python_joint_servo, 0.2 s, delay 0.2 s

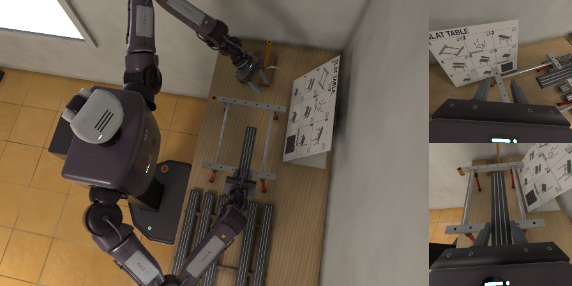R joints 60 38 -75 105 -52 0 -124, 437 55 244, 0 71 -71, 100 0 1, 43. L joints 22 119 -53 124 -6 9 -88, 453 401 318, 65 -28 -71, -39 -92 1, 45. Torso joints 882. Base. Camera 472 -256 1541, -12 30 -95, 98 20 -6
right.servo_j([1.054, 0.658, -1.309, 1.828, -0.913, -0.002, -2.172])
right.gripper.move(0.043)
left.servo_j([0.377, 2.079, -0.928, 2.164, -0.109, 0.155, -1.529])
left.gripper.move(0.045)
torso.move(0.882)
base.move(0.000, 0.000, 0.000)

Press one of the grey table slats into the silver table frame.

right.servo_j([1.079, 0.371, -1.358, 1.653, -0.882, -0.112, -2.123])
right.gripper.move(0.033)
left.servo_j([0.377, 2.080, -0.929, 2.166, -0.109, 0.155, -1.529])
